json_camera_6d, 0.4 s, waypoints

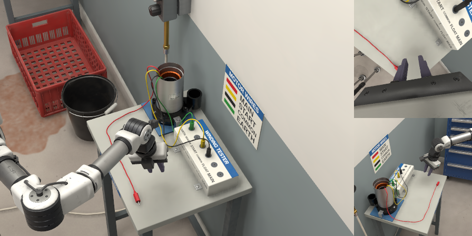R -66 158 1806, 21 54 82, 98 -7 -20, 28. Camera 1547, 2 -67 -74
{"arm": {"position": [-0.066, 0.158, 1.806], "rotation": [0.049, -0.841, 0.539, 0.977, -0.071, -0.199], "gripper": 0.028}}

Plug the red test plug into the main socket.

{"arm": {"position": [-0.113, 0.181, 1.809], "rotation": [-0.163, -0.565, 0.809, 0.978, -0.203, 0.055], "gripper": 0.028}}
